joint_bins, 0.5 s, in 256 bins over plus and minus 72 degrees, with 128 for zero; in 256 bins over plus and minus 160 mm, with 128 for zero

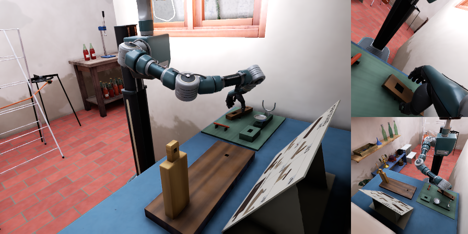R joints 70 8 -74 63 104 -95 -109, 507 101 65, 6 16 -99, -94 35 0, 68, tips 15 5 124, 21 88 125, 4 88 126, -13 88 122, -27 90 109. Torso joints 647. Camera 814 -946 525, -50 76 -42, 85 52 -7

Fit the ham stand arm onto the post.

125 127 127 125 126 130 125 109 128 140 128 128 117 128 128 117 128 128 117 128 128 116 128 128
